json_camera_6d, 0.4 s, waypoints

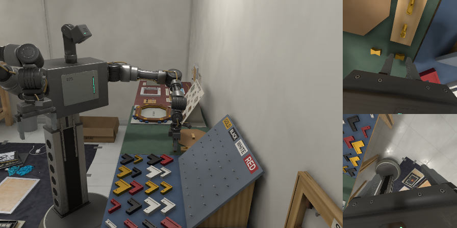R -506 66 1049, -5 93 37, -67 25 -71, 110. L 22 203 1694, -4 93 37, 8 37 -93, 33. Base. Camera 1643, 5 -93 -37
{"right": {"position": [-0.506, 0.066, 1.049], "rotation": [0.745, 0.279, -0.606, -0.665, 0.246, -0.705], "gripper": 0.110}, "left": {"position": [0.022, 0.203, 1.694], "rotation": [0.996, 0.010, 0.091, 0.081, 0.370, -0.926], "gripper": 0.033}, "base": [0.000, 0.000, 0.000]}

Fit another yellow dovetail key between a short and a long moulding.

{"right": {"position": [-0.506, 0.066, 1.049], "rotation": [0.745, 0.280, -0.606, -0.665, 0.245, -0.705], "gripper": 0.110}, "left": {"position": [0.021, 0.211, 1.698], "rotation": [0.996, 0.009, 0.091, 0.081, 0.369, -0.926], "gripper": 0.033}, "base": [0.000, 0.000, 0.000]}
